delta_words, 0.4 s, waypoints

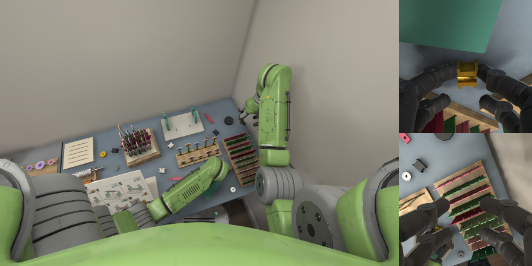R 219 607 387, -1 100 5, 99 2 -11, 30, tips 18 -23 146, 18 23 146, -18 23 146, -18 -23 146. L 108 825 246, 20 93 32, -85 0 53, 16, tips 18 17 149, 18 -15 148, -18 -24 147, -18 24 146. Base. Head 0 62. Camera 850, 0 88 47, 100 0 0

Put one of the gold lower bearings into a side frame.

R right 0 open 1t500500500i500501500m500501500r500499500 L up 15 close 15t500480493i500512496m500500500r500500500 B500500500
